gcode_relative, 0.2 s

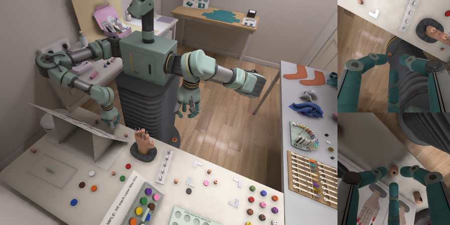R 353 -72 40, 0 0 -100, -22 97 0, 28, tips 0 -22 146, 19 11 146, -19 11 146. L 325 342 322, 0 0 -100, 84 -54 0, 26, tips 0 20 146, 18 -11 146, -18 -10 146. Base. Camera 806 450 844, -64 -24 -73, -41 91 6

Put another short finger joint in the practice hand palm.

T1 G91 G1 X0.6 Y0.4 Z-7.6 A0.0 B0.0 C0.0 S27.2
T2 G91 G1 X0.0 Y0.0 Z0.0 A0.0 B0.0 C0.0 S26.1
